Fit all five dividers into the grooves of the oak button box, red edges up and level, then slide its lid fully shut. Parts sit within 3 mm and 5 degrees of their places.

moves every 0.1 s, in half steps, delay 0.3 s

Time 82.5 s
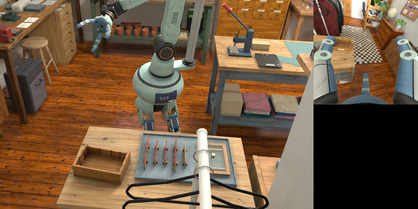C534 R428644600467530411413526541142t500418647i571541647m429541647e531599670

hold
B501498500
B504494500
B507487500
B511480500
B514475500
B517471500
B518468500
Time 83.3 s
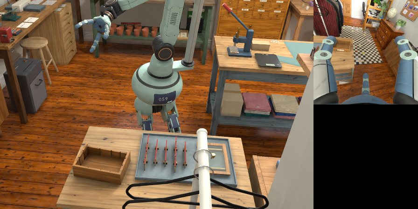C534 R425644597467530411413526541142t500418647i571541647m429541647e529599667

B519467500
B519467500
B519466500
B518469500
B516472500
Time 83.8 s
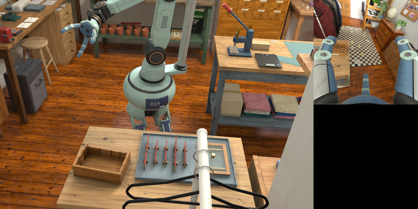C534 R412644583467530411413526541142t500418647i571541647m429541647e516599654

B513476500
B511481500
B507488500
B504494500
hold
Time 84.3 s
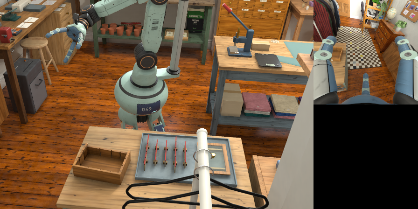C534 R400644569467530411413526541142t500418647i571541647m429541647e504599639

hold
hold
hold
R501502498t500501500i499500500m501500500
R507512490507494502500t500512500i490494500m510494500
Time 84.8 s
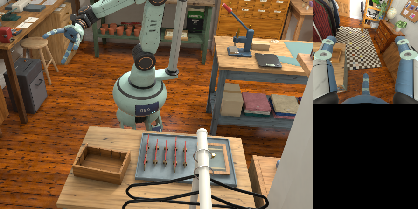C534 R399644567467530411413526541142t500418647i571541647m429541647e501599636

R516524477512488505500
R527538463519480507500t500510499i491495499m509495499
R539550454526472511500t500507499i491495499m509495499
R550560448531464514500t500506500i490495500m510495500
R556564447532460518500t500505500i490494500m510494500
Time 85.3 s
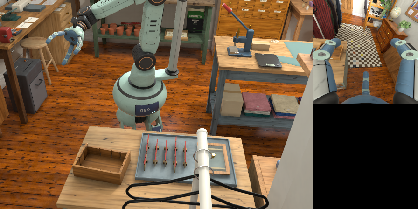C534 R401648563471535411410522537125t500429647i561535647m439535647e500599636

R558568448533458520500t500506500i489494500m511494500
R561568451531456522500t500507500i490494500m510494500
R564566455530452525500t500508500i490494500m510494500
R567566458530450525500t500508500i490494500m510494500
R566562461526448526500t500509500i490494500m510494500
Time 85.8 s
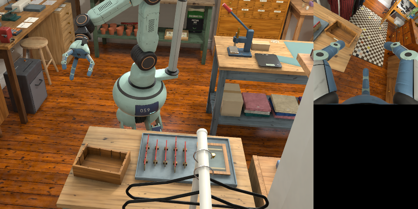C534 R416666549494558419400499507097t500439646i547527647m453527647e494599635

R562560464524448526500t500509500i490494500m510494500
R563556465523448529500t500510500i491495500m509495500
R564554467520446527500t500512500i496497500m504497500
R562550470518446528500t500512500i497498500m503498500
R560546470516446529500t500502500
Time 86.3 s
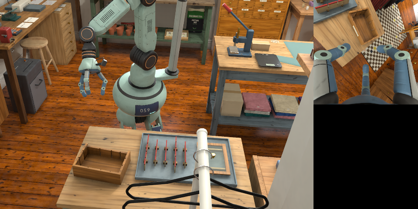C534 R434684538511578439412479458066t500452647i533519647m467519647e487599630

R562544470513444530500t500507498i487493496m513493496
R562542470510444528500t500505500i499500500m501500500
R563536472510446526500t500511498i489494496m511494496
R565532471508444527500t500501501i505503502m495503502
R564526469506444527500t500499501
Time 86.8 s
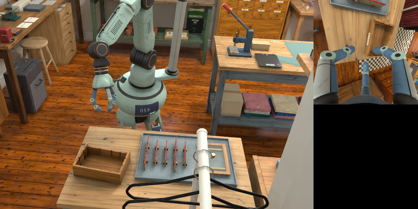C534 R451698530514590459453469417044t500464646i524514645m476514645e484601622

R566520469504444528500i507504502m493504502
R568512468501444527500
R570506470501444525500
R577504470501442525500
R579504469499442525500
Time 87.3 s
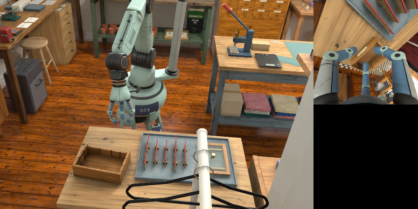C534 R469706521506596471511471405047t500468647i527516647m473516647e486604613

R585506470496442524500
R589510470496442522500
R590514474494442523500
R595518475494442523500
R598526478493444521500
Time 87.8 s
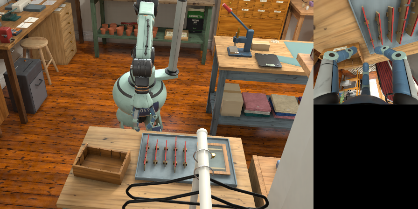C534 R490707512498596472565480427048t500468647i528516646m472516646e491607608

R595536483492446517500
R585538490492454515500
R575536493491460513500
R557526496494470510500
R541514497495480505500
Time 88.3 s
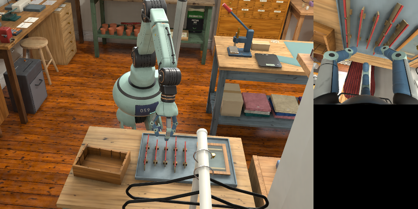C534 R516714506496594465596494472048t500468647i528516646m472516646e499611601

R520504498499490502500
hold
R500500500
hold
R500504500t500505500i496498500m504497500
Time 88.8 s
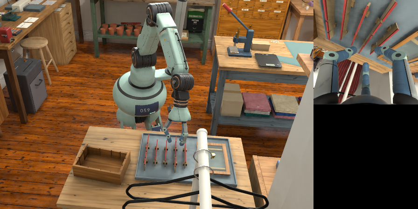C534 R528719505496592461600501492048t500468647i528516646m472516646e505614598

R499518502
R498536507498498499500t500505500i496498500
R498544507t500505500i496497500m504498500
R498544507t500505500i496497500m504498500
R497540505t500505500i496497500m504498500
R499536502t500505500i496498500m504498500
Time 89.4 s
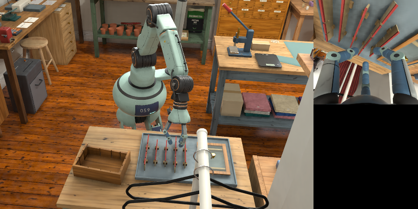C534 R528723505497592460600500492040t500472647i524514646m476514646e505615597

R501530502t500505500i496498500m504498500
R500522500t500505500i496498500m504498500
R500514500t500505500i496498500m504498500
R500508500t500505500i496498500m504498500
Rt500505500i496498500m504497500
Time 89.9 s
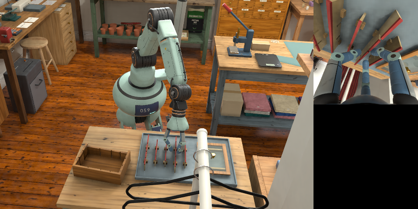C534 R527733506497592460600500493026t500480647i519511647m481511647e507618593

Rt500505500i496497500m504497500
Rt500505500i496497500m504497500
Rt500505500i496497500m505498500
Rt500500499i497499500m505497500
Rt500500499i500500499m505497499
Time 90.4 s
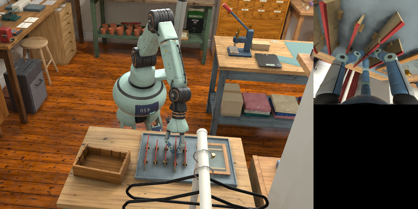C534 R527736506497592460600500492013t500488647i513508647m486508647e507619592

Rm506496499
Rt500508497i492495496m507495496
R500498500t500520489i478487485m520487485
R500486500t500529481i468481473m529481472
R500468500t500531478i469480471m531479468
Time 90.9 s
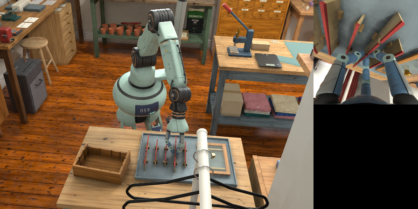C534 R527736506497592460600500492007t500488647i511507646m492506647e507619592

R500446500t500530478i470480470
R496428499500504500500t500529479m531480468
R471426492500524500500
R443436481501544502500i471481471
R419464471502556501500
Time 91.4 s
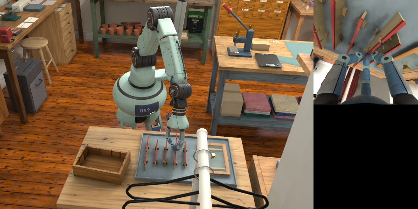C534 R527729506497592460600500493000t500491646i504505644m495505645e506616595

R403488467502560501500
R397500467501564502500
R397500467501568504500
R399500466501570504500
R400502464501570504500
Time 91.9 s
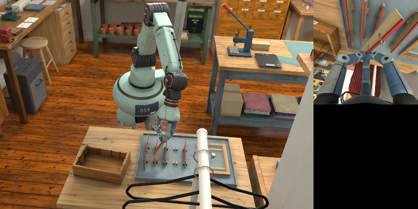C534 R510715501482592465589500454000t500492646i504505644m495504645e502615596

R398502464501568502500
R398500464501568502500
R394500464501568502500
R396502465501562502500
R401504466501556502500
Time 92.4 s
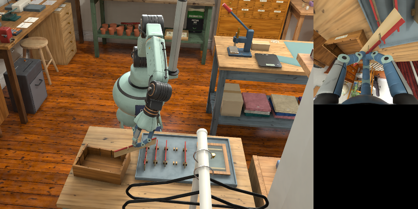C534 R481716493464592485543502410000t500492646i504505644m495504645e496625583

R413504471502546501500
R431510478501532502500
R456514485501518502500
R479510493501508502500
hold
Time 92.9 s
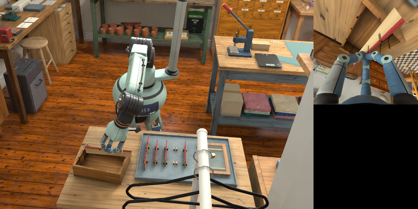C534 R454716485462592509488504401000t500492646i504505644m495504645e484646566

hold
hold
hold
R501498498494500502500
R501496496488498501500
